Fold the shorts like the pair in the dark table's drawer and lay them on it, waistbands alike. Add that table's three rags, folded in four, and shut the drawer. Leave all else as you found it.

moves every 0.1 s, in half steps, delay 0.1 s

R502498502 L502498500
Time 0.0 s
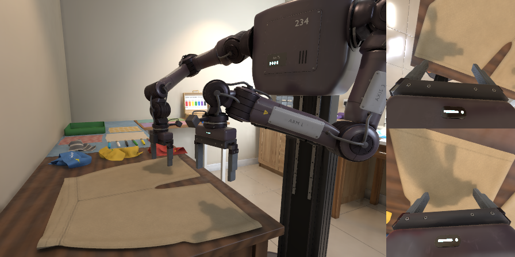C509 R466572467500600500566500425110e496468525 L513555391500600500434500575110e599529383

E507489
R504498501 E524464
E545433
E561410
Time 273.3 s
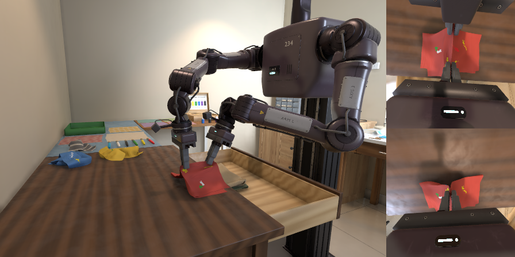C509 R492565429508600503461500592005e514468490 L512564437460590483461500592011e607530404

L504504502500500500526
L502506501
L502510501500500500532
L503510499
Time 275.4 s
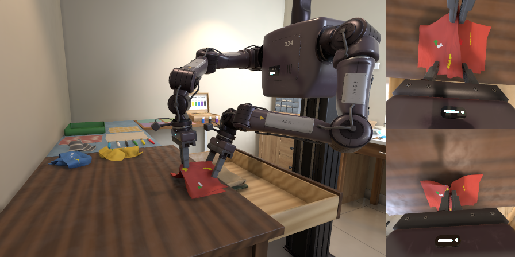C509 R492562429507600503462500592005e513466491 L513572437460590483461500592056e606528396

R503480503498500504500 L503482503
R502480501498500506500 L502482501500500500503
R502478501498500506500 L501480503
R501478503498500506500e495478507 L503480503
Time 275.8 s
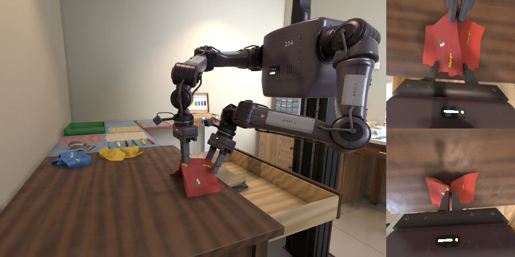C509 R492558429503600501462500592005e512463494 L513568437460590483461500592056e607529400

R501478503 L503482503
R501478503498500504500 L502480501
R503480503498500506500 L503480503
R502478501498500506500 L504482502
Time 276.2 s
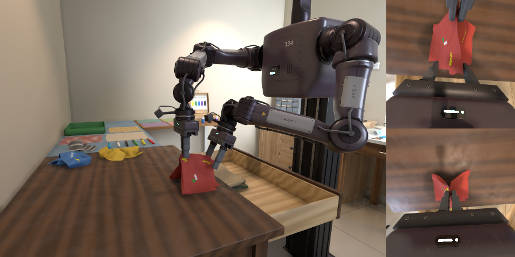C509 R492554429500600500462500592005e510459497 L514565437460590483461500592059e608531404

R502478501498500504500 L501480503
R501478503498500504500 L501480503
R501478503498500506500 L503482503
R504478502498500506500e498482504 L504482502e494504524
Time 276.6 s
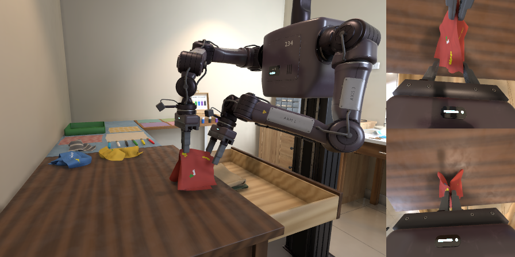C509 R492549429496600498462500592005e509456499 L514560438460590483461500592059e609532408

R504480502498500504500e501478503 L504482502
R502482501498500504500e503482499 L502484501e497504518
R502486501500500504500 L502486501
R502488501 L501488503
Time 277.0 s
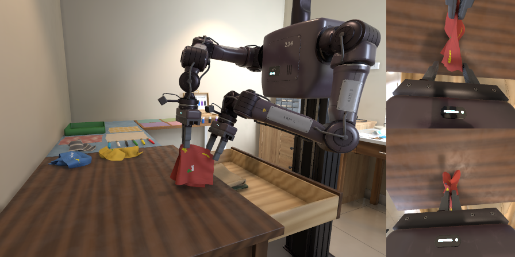C509 R492545429493600497462500592005e509452500 L514557438460590483461500592059e609533412

hold
R501496503
hold
hold
hold
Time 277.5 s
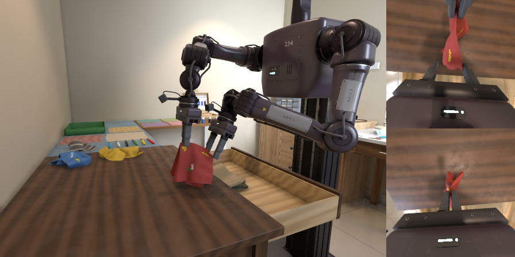C509 R492545429493600497462500592005e509452500 L514557438460590483461500592059e609533413

hold
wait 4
L496498505498500504512
L492498509497500507517
L488500508496500509500
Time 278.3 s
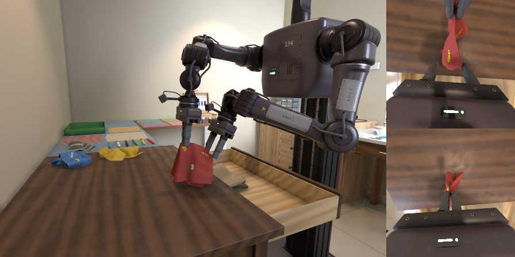C509 R492545429493600497462500592005e509452500 L513556439458589482461500592059e607532409

L486504503495500511500
L485510500495502511500
L484514496496502509500
L487514495497500507500
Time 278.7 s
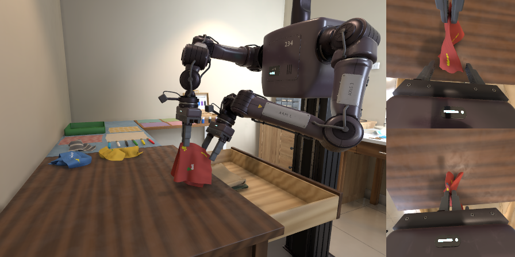C509 R492545429493600498462500592005e509452500 L509559438450584479462501592076e601526397

L491512496
L496506498499500502500
hold
hold
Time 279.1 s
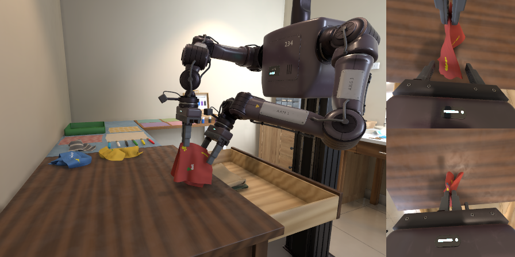C509 R492545429493600497462500592005e509452500 L508561438449583478461501592076e599524392

hold
hold
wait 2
L503498499500500500492
L503498497500500500475
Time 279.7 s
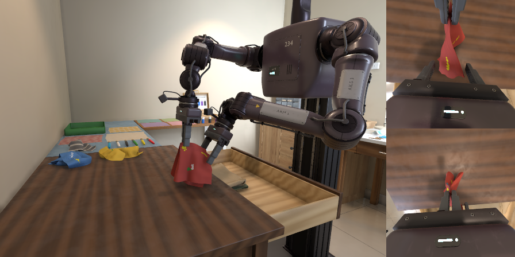C509 R492545429493600497462500592005e509452500 L508560438449583478461501592076e599524393

L504498495
L505496493500500500460
L503496493500500500464
L503496493499500502470
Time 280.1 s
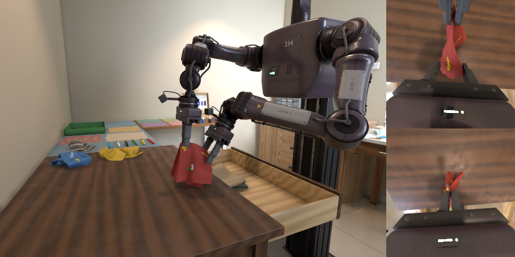C509 R492545429493600498462500592005e509452500 L508560436449583478461501592042e600524392

hold
L502498496500500500500
L503498499
hold
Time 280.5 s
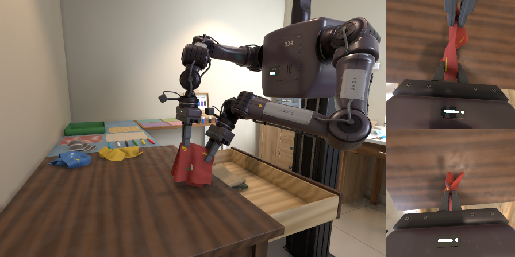C509 R492545429493600498462500592005e509452500 L509560435449583478461501592026e601524391

hold
hold
L500498500500500500490
L500498500500500500490
L501500503500500500490
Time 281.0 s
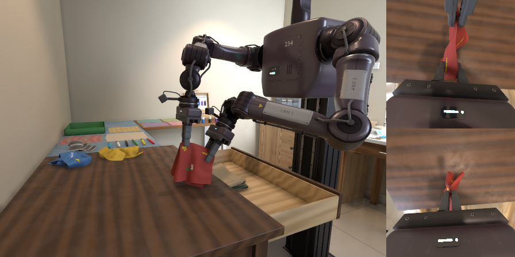C509 R492545429493600498462500592005e509452500 L509560435449583478461501592026e601524392

hold
L502498501500500500490
L502498501500500500492
L502498501500500500493
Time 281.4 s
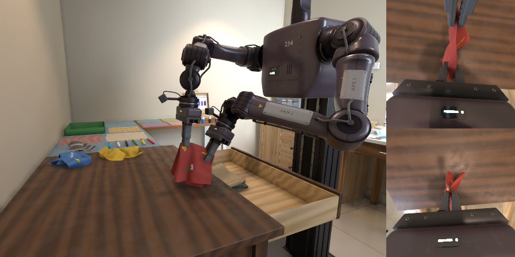C509 R492545429493600498462500592005e509452500 L509560435449583478461501592006e601524392

hold
hold
hold
hold
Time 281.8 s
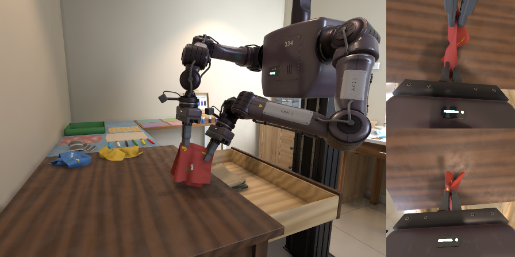C509 R492545429493600498462500592005e509452500 L509560435449583478461500592005e601524392

hold
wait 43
Le504498495
Le513500495
Le515502495
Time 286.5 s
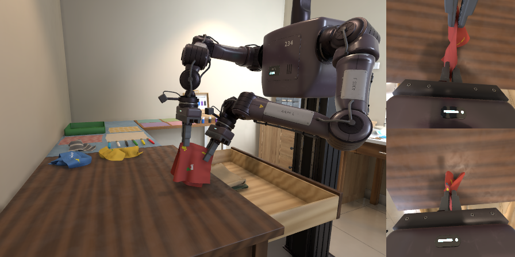C509 R492545429493600497462500592005e509451500 L508560435449583478461500592005e603524391

hold
Le510502496
L501498503
hold
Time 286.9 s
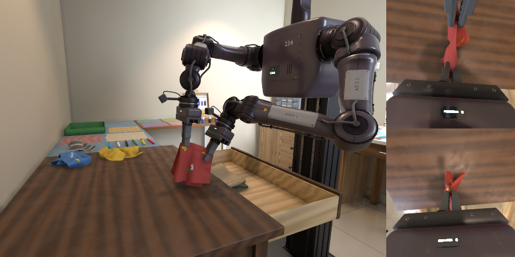C509 R492545429493600498462500592005e509452500 L509560435449583478462501592005e605525391

Le504502500
hold
hold
hold
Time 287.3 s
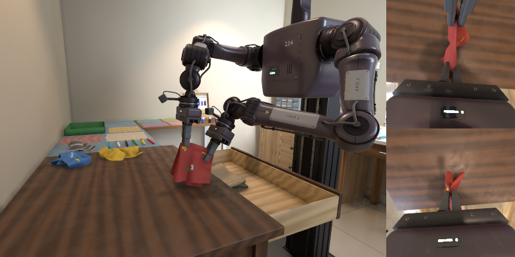C509 R492545429493600498462500592005e509452500 L509560435449583478462501592005e606525390

Le497506512
Le496508516
R501498503497500501500 Le494510519
R498496504497506501500 L502494501499506497500e498512525
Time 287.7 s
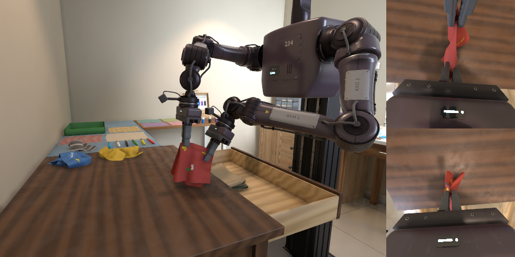C509 R492545429492600497462500593005e509452500 L509560435449584479462501593005e606525390

R496494505496512500500 L503488499498512495500e504516532
R493490506494516499500 L502484494497516492500e512518533
R492488508494520499500 L501482494496518490500e516518535
R492490509494522499500 L501480494494522489500e512518533
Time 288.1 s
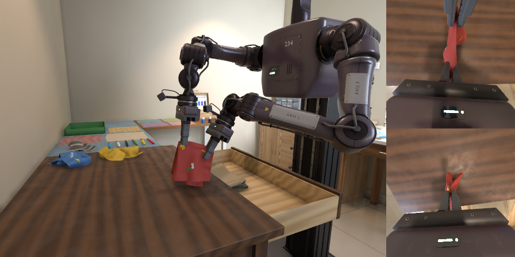C509 R490543430492599494473504596005e508452504 L508557434452586482472505596005e609528397

R492490509492524499500 L501480494495524487500e506514533
R492492509492524499500 L499482491495524487500
R491494511491526501500 L504484486493530486500
R493494510491526501500 L501488487491532490500
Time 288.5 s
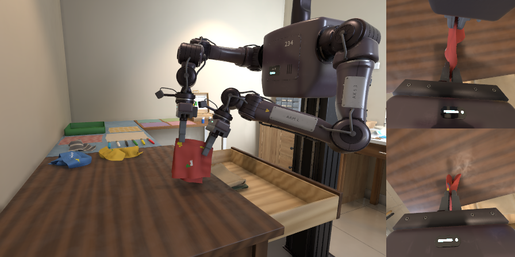C509 R488542432491599489492510599005e506453510 L508553432457589487491510599005e610531405

R495496511492526499500 L496490490490528493500
R495496511491526496500 L494490489489526495500
R495498511490526498500 L491490490490526498500
R495498513492526499500 L491492490490526498500
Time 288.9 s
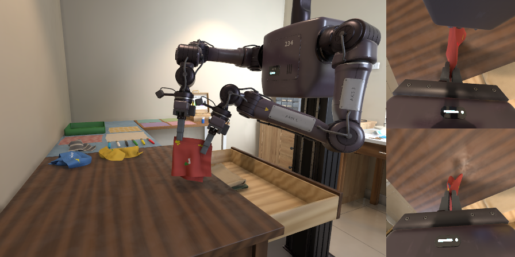C509 R486541434490598484512517598005e505455516 L506551430458590489512517598005e611532409

R495496513492526499500 L491492490491526496500
R497496512492528499500 L489494489491526496500
R497498512492528499500 L489494489491526496500
R496498509491526496500 L489494489491526496500
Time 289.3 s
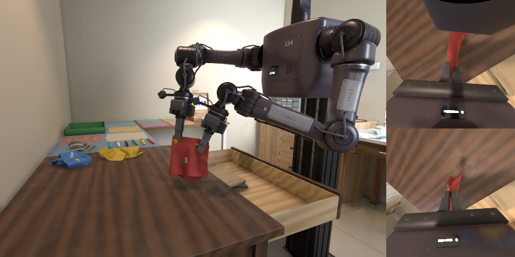C509 R485541437487597480533523592005e504457522 L504550427459591491532523592005e609533414

R496498509490526498500 L491494492490526498500
R498498510492526499500 L490496493492526499500
R499498508492526499500 L489494495492526499500
R499500506492526499500 L490496493492526499500
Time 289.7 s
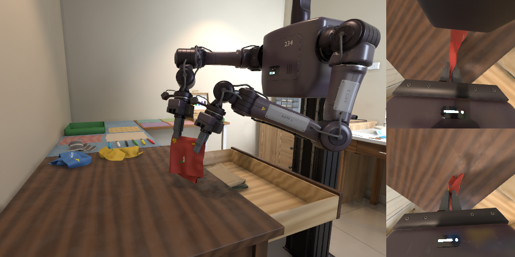C509 R484541439485596476551528581005e503459527 L501549426459591494551529581005e607533418

R499500508492526499500 L490496493492526499500
R503500508492526499500 L489496495492528499500
R505502509492528499500e499502513 L489494495491528501500
R505502509493528501500e501506509 L490496493491526501500
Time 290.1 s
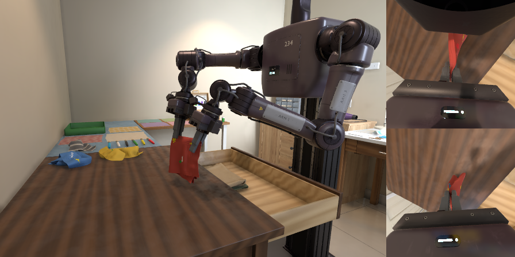C509 R484541440480595474567532567005e504460530 L498549424459591496567533567005e604533422

R505500509493526501500e499508513 L490496493494526499500
R507502509492526499500 L489496495494526499500
R509504510492526499500 L489496495492526499500
R509504508494524499500 L491498496492524499500
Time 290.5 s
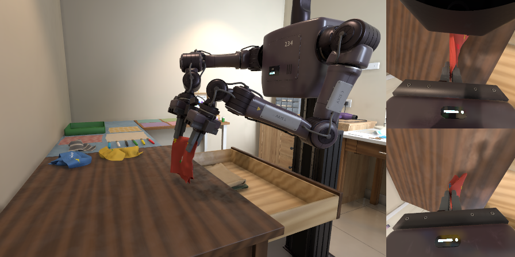C509 R485542442475593473579536550005e504462534 L495548423459591499579536550005e601532425

R508504506494522499500 L491498496494522499500
R507502505494518499500 L493498495496518500500
R507500503496514500500 L497498497496514500500
hold
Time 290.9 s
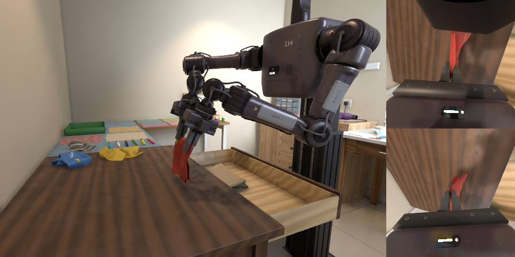C509 R486543444471592473586537536005e504464535 L493548422460592501586537536005e598531427

L502498501
hold
hold
hold
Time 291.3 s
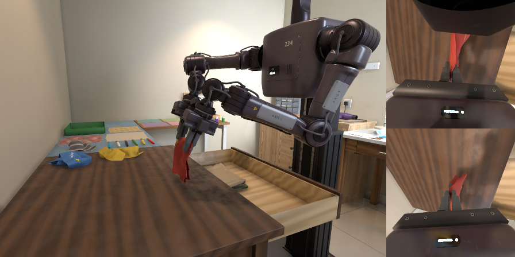C509 R486543444471592473586537536005e504464535 L493548422460592501586537536005e598531427

hold
R503498499 L503498499
R503500497 L503498497
hold
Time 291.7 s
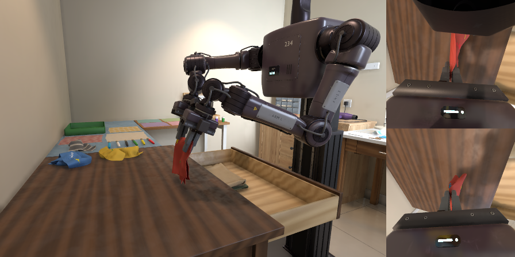C509 R486543443471592473586537536005e504464535 L493548422460592501586537536005e598531427

hold
R502498501
hold
hold
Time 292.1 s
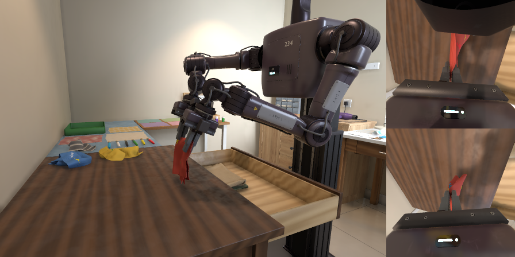C509 R486543443471592473586537536005e504464535 L493548422460592501586537536005e598531427

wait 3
B499500500
B493500500
B482500500
B469500500
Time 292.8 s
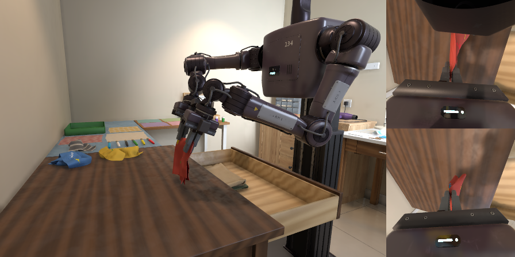C509 R488544444472592473586537536005e507464536 L495549423460592501586537536005e602531429

B457500500
B448500500
B443500499
B439500499
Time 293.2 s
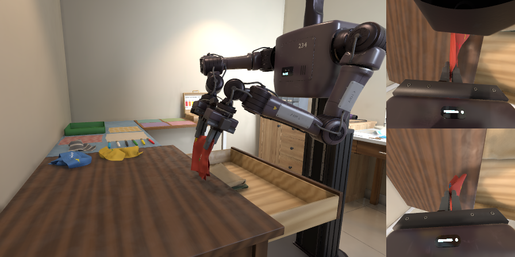C509 R510543454471592473586538536005e527464545 L517548432460592501586537536005e622531437

B438500500
B439499500
B442499500
L500500500 B448500500
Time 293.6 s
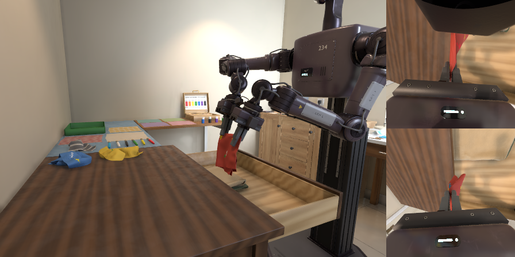C509 R538543466471592473586537536005e553464556 L545548444460592501586537536005e647531448

B456500499
B466500499
B477500500
B490500500
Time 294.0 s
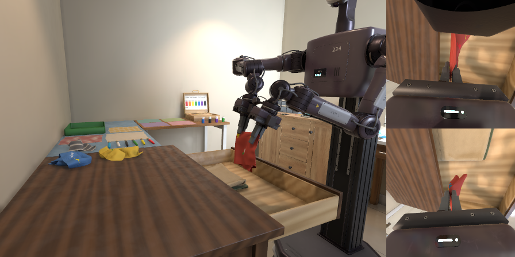C509 R550543471471592473586537535005e567465562 L556548450460591501586537535005e661531454

hold
hold
hold
R506494502500500500500
